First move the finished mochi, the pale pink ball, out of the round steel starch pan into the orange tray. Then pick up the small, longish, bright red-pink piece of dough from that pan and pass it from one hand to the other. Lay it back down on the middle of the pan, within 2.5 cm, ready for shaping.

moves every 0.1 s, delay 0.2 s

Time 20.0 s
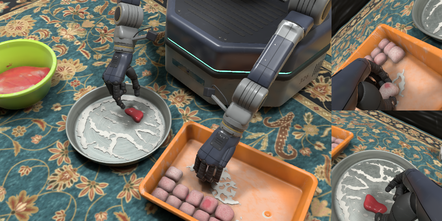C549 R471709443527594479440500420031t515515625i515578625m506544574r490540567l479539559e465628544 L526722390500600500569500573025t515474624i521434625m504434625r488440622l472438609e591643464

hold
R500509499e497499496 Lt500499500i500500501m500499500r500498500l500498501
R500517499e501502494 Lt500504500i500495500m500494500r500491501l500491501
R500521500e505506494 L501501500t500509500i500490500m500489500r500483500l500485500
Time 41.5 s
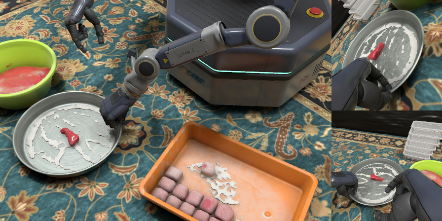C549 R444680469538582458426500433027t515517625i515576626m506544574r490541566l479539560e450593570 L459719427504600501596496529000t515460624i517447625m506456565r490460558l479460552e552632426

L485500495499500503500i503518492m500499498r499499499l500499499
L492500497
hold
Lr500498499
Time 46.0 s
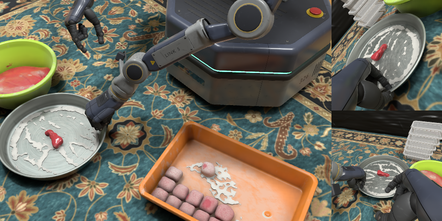C549 R444680469538582458426500433027t515517625i515576626m506544574r490541566l479539560e450593570 L452718425500600500596500529000t516461624i516446625m507455562r490457556l478459551e545630427

L500500500t500503500i499497500
L500498500t500508500i499491500m500501503r500502502l500501501
L501489500t500517500i499483500m500501504r500501504l500501503e508500491
L503478500t499519500i499480500m500501508r500503504l501502506e516502486
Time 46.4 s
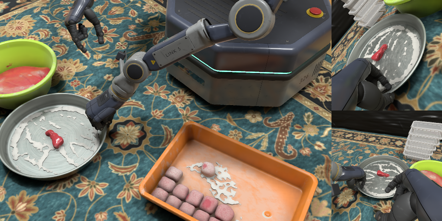C549 R444680469538582458426500433027t515517625i515576626m506544574r490541566l479539560e450593570 L452718425500600500596500529001t516465624i516443625m507455562r490457556l478459551e546630427

L510466498i499485500m500500505r500501506e528506484
L518459494t500507500m500500506r500500504l500500502
L526459489m500500504r500500504l500500502
L532464485
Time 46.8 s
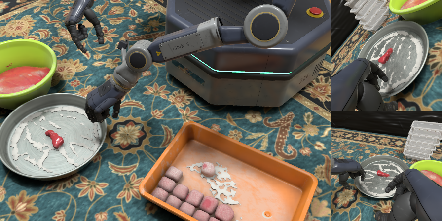C549 R444680469538582458426500433027t515517625i515576626m506544574r490541566l479539560e450593570 L457704424499600500596501529030t515484624i515421625m507456571r490459563l479461557e557632421

L535467484m500500502r500500502l501501502
L534470484l500500502e536507502
L528476487r500500501e526504502
L520484491l500500501e517502502
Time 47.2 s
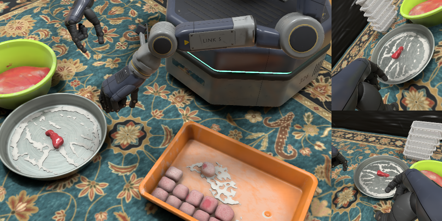C549 R444680469538582458426500433027t515517625i515576626m506544574r490541566l479539560e450593570 L469690418499600500596501529032t515485624i515421625m507456574r490460565l479461558e571636421

L510493496
L503499499
hold
hold
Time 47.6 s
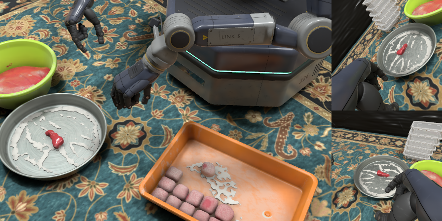C549 R444680469538582458426500433027t515517625i515576626m506544574r490541566l479539560e450593570 L476684415500600500596500529032t515486624i515421625m507456574r490460566l478461560e580638423

hold
hold
hold
hold
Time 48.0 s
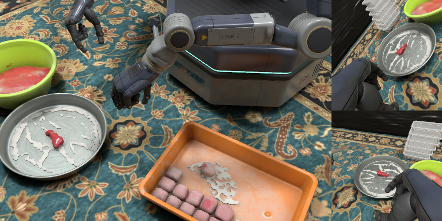C549 R444680469538582458426500433027t515517625i515576626m506544574r490541566l479539560e450593570 L476684415500600500596500529032t515486624i515421625m507456574r490460566l478461560e580638423

hold
hold
hold
hold
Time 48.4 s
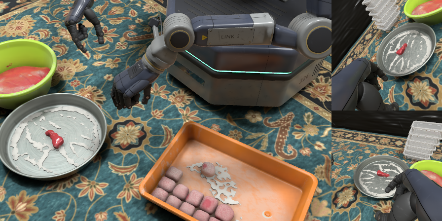C549 R444680469538582458426500433027t515517625i515576626m506544574r490541566l479539560e450593570 L476684415500600500596500529032t515486624i515421625m507456574r490460566l478461560e580638423

done
